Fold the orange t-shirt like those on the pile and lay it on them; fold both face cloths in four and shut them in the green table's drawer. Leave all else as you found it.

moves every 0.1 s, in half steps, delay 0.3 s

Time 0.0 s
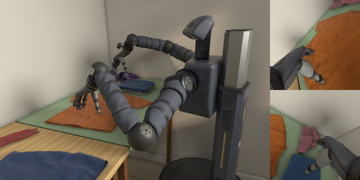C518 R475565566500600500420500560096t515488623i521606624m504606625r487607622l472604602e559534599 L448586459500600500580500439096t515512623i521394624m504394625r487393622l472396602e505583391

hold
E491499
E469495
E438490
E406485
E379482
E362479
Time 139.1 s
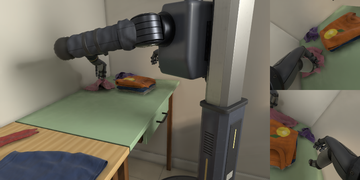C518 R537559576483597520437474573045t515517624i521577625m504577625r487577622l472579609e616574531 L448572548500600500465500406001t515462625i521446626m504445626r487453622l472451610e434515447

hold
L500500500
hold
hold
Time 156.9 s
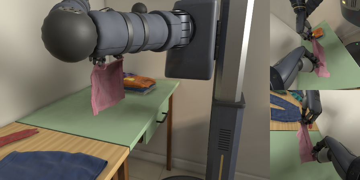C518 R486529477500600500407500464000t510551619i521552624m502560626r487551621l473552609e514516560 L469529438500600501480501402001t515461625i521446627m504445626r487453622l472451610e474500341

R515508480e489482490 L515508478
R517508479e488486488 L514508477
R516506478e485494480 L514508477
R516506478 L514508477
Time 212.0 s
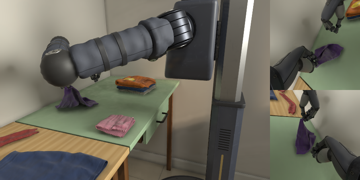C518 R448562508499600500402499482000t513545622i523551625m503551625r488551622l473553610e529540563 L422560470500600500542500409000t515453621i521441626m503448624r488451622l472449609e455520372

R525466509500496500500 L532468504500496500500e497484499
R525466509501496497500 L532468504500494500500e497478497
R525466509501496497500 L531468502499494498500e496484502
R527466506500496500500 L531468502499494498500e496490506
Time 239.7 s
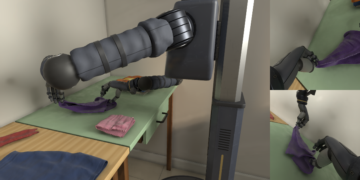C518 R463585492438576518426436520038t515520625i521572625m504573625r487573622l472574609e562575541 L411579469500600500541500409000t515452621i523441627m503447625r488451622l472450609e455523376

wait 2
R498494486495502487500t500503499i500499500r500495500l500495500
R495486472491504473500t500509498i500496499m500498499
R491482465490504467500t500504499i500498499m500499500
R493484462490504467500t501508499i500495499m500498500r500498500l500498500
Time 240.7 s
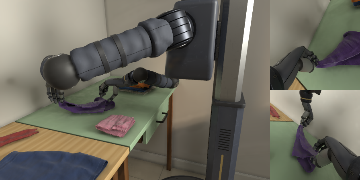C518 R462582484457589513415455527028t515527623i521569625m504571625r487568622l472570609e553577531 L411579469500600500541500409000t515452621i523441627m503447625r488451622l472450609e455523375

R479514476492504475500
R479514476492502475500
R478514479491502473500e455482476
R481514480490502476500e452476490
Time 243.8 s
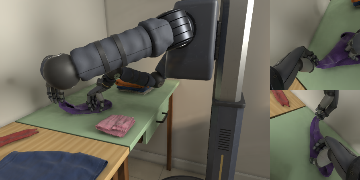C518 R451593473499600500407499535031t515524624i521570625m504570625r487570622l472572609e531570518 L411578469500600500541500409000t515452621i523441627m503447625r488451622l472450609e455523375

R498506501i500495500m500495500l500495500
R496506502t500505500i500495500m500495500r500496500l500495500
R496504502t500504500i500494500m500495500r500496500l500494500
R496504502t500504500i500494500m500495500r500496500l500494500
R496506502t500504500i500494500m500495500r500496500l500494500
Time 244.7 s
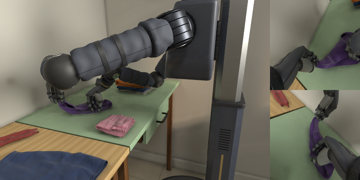C518 R450593474499600500407499536016t515531624i521561626m504562625r488563621l472563610e530570518 L411579469500600500541500409000t515452621i523441627m503447625r488451622l472450609e455523376

R497506503t500506500i500492499m500495500r500496500l500494500
Rt500506500i500493499m500495500r500496501l500494499
Ri500492498m500494499r500496501l500495499
Rt499503499i500497499m500494500r500496500
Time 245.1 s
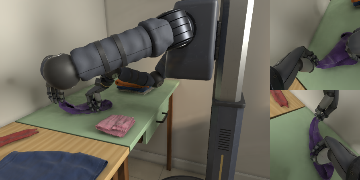C518 R449593474499600500407499535007t515534625i521556626m504556625r488558621l473556610e529570518 L411579469500600500541500409000t515452621i523441627m503447625r488451622l472450609e455523376

Rt499505499i500496499m500496500r500494500
Rt501523492i499487495m501496497r500493500
Rt504538483i498479491m501493495
Rt506547473i496473486m501489492
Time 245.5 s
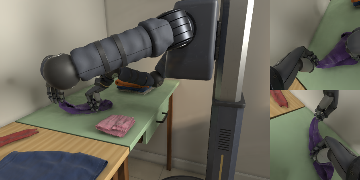C518 R448593474499600500406499535003t516534626i522553626m504551626r488554622l472549609e529569518 L411579469500600500541500409000t515452621i523441627m503447625r488451622l472450609e455523375

Rm501488493
hold
hold
hold
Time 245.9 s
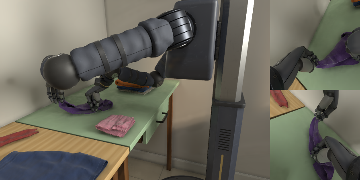C518 R448593474499600500406499535000t516539625i521552626m503551625r488547622l472549609e529569518 L411579469500600500541500409000t515452621i523441627m503447625r488451622l472450609e455523375

R502494499
R502482499
R500474500
R502472499
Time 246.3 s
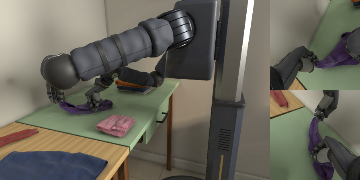C518 R449593474499600500406499535000t517540625i522552626m506551625r488547622l472549609e529569518 L411578469500600500541500409000t515452621i523441627m503447625r488451622l472450609e455523376

R504472498500496500500
R504474500500492500500
R503476503500492500500
R503478503500492500500
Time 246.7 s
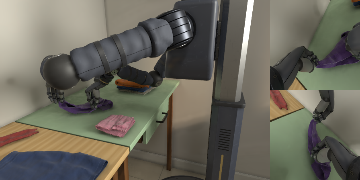C518 R449588474500600500407500536000t517540624i522552626m506551625r488547622l472549609e528569518 L411579469500600500541500409000t515452621i523441627m503447625r488451622l472450609e455523375

R503478503500492500500
R505478502500492500500
R504478500500492500500
R503478501500492500500e491490510
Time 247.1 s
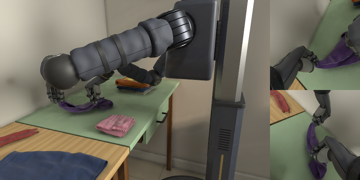C518 R450583475500600500405500530000t517540624i522552626m506551625r488547622l472549609e527567519 L411579469500600500541500409000t515452621i523441627m503447625r488451622l472450609e455523375

R501486502e493492509
hold
hold
hold
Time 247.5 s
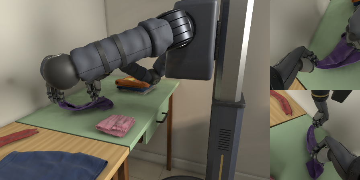C518 R450578475499600500403499524000t517540624i522552626m506551625r488547622l472549609e525566521 L411579469500600500541500409000t515452621i523441627m503447625r488451622l472450609e455523375

R508482509500492500500 L509480501500506500500
R515464520500482500500 L519462503500510500500
R516458523500478500500e494480546 L523454503500512500500
R515458524500480500500e487470557 L523454503500512500500
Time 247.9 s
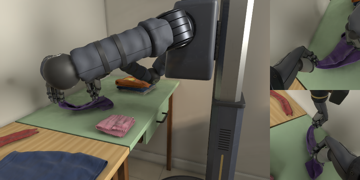C518 R451577475500600500403500523000t517540624i522552626m506551625r488547622l472549609e525566521 L412578469500600500541500409000t515452621i523441627m503447625r488451622l472450609e455523376

R515458524500480500500t504542475e486464560 L521454504500512500500
R515460524499480498500e490462559 L523456503500512500500
R515460524499480498500e492458558 L523456503500512500500
R516458523500480500500m499487493e496458556 L522458501500512500500
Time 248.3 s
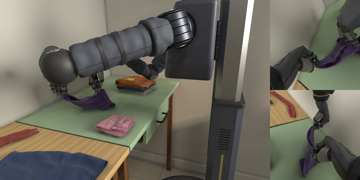C518 R454568480499600500400499508000t517540624i522552626m506551625r488547622l472549609e524562530 L416568470500600500533500405000t515452621i523441626m503447625r488451622l472450609e454520374

R517460525500480500500e500468546 L524460505500512500500
R514464529500482500500e507478536 L527464508500510500500
R515466531500482500500m497487493 L529466512500510500500
R515466531500482500500 L529464512499512498500
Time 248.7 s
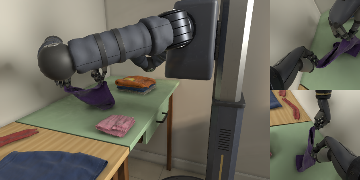C518 R457559486499600500400499492000t518541624i523552626m507552625r488547622l472549609e522553543 L421559470500600500524500403000t515452621i523441626m503447625r488451622l472450609e454516373

R517466530499482498500 L530466509499512498500
R517466530499484498500 L530466509500510500500
R514466529500484500500 L530466509500510500500
R514466529500482500500 L530466509500512500500
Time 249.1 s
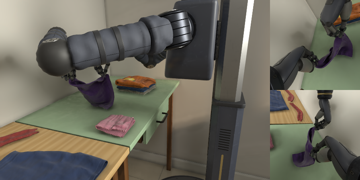C518 R461551492499600500402499478000t518541624i523552626m508552626r488547622l472549609e524549551 L427551473500600500516500401000t515452621i523441626m503447625r488451622l472450609e453514374

R515466531500482500500 L530466509500512500500
R515468531500482500500 L528466510500510500500
R514470529500484500500 L533470510499510498500
R514474527499484498500t503541475 L535472511499510498500
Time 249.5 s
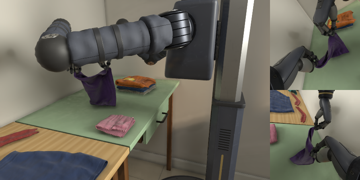C518 R464544499500600500406500466000t518541624i523552626m508552626r488547622l472549609e526545557 L434544475500600500507500400000t515452621i523441626m503447625r488451622l472450609e452511375

R514474527499484498500 L536476509500510500500
R512474528500484500500 L536476509500510500500e497484503
R512476528500482500500 L537474510500510500500
R512476528500482500500 L537474510500510500500
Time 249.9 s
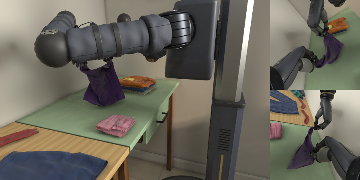C518 R467537505500600499411500454000t518541624i523552626m508552626r488547622l472549609e529541561 L441537477500600500500500400000t515452621i523441626m503447625r488451622l472450609e451509377

R512476528500484500500 L537476510500512500500
R512476528500484500500 L536476509500510500500
R512474528500484500500 L536474509501510497500
R513476525500484500500e510476519 L534476509499510498500
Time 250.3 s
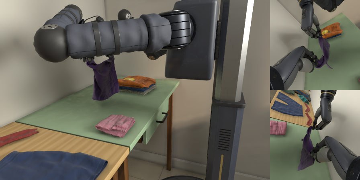C518 R470532511500600499418499443000t518541624i523552626m508552625r488547622l472549609e531538565 L449532479500600500492500400000t515452621i523441626m503447625r488451622l472450609e451506379

R508486514e509480516 L519486505500506500500
R502496506 L507496501
hold
L499500498
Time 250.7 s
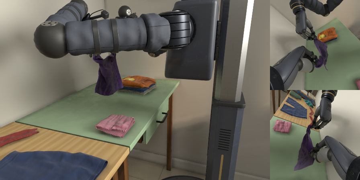C518 R473527516499600499425499434000t518541624i523552626m508552625r488547622l472549609e533534569 L457527481500600500485500401000t515452621i523441626m503447625r488451622l472450609e450503382

hold
hold
hold
hold
